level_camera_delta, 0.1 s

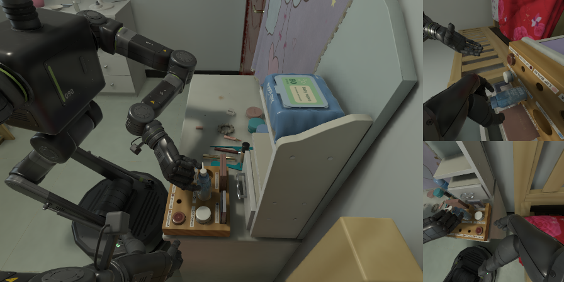R -127 475 188, -27 62 74, 86 49 -10, 96, tips 15 -12 123, 21 106 124, 4 106 125, -13 107 122, -28 104 102. L -39 511 373, 85 53 -1, 0 0 100, 37, tips 16 -11 125, 15 -82 126, 7 -44 74, -10 -40 66, -22 -39 60. Base. Camera 639, 0 71 71, 100 0 0

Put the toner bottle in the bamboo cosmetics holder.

R500500500 L483466531495489514501t500501500i500500500m500500500r500500500l500500500 B500500500
